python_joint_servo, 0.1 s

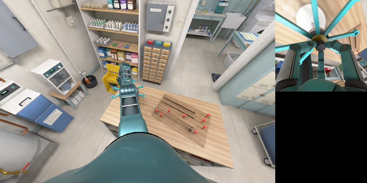R joints -13 62 29 22 -84 107, 646 130 1058, -3 -29 -96, -9 -95 29, 26, tips 0 -23 152, 18 10 151, -18 10 151. Torso joints 825. Base. Head 3 52. Camera 106 6 1713, 62 4 -79, 6 -100 0
arm.servo_j([-0.222, 1.085, 0.501, 0.388, -1.467, 1.867])
arm.gripper.move(0.026)
arm.move_thumb(0.000, -0.023, 0.152)
arm.move_index(0.018, 0.010, 0.151)
arm.move_middle(-0.018, 0.010, 0.151)
torso.move(0.825)
base.move(0.000, 0.000, 0.000)
head.move(0.059, 0.905)

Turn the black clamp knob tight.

arm.servo_j([-0.218, 1.061, 0.550, 0.296, -1.315, 2.336])
arm.gripper.move(0.011)
arm.move_thumb(0.000, -0.001, 0.142)
arm.move_index(-0.004, -0.005, 0.137)
arm.move_middle(0.003, -0.004, 0.139)
head.move(0.058, 0.905)
